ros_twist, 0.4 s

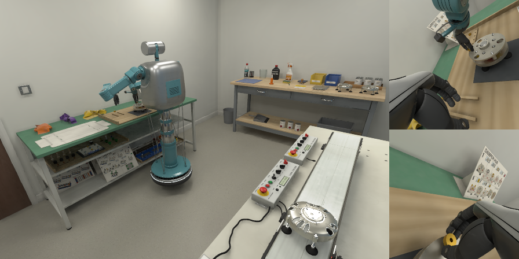R 496 6 105, 0 1 -100, 67 -74 0, 19, tips 14 28 124, 24 62 125, 6 63 125. L 431 275 166, 0 0 -100, -71 70 0, 34, tips 15 -22 124, 24 -71 125, 7 -71 125. Base. Camera -1534 1246 739, 62 -67 -41, -75 -66 -4

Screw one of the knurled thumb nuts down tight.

right_twist: {linear: {x: -0.002, y: 0.000, z: 0.000}, angular: {x: -0.01, y: 0.00, z: -0.30}}
right_gripper: {position: 0.026}
right_thumb: {thumb_x: -0.001, thumb_y: -0.012, thumb_z: 0.001}
right_index: {index_x: 0.000, index_y: 0.007, index_z: 0.000}
right_middle: {middle_x: 0.000, middle_y: 0.008, middle_z: 0.001}
left_twist: {linear: {x: 0.000, y: 0.000, z: 0.000}, angular: {x: 0.00, y: 0.00, z: 0.00}}
left_gripper: {position: 0.034}
left_thumb: {thumb_x: 0.000, thumb_y: 0.000, thumb_z: 0.000}
left_index: {index_x: 0.000, index_y: 0.000, index_z: 0.000}
left_middle: {middle_x: 0.000, middle_y: 0.000, middle_z: 0.000}
cmd_vel: {linear: {x: 0.000, y: 0.000}, angular: {z: 0.000}}
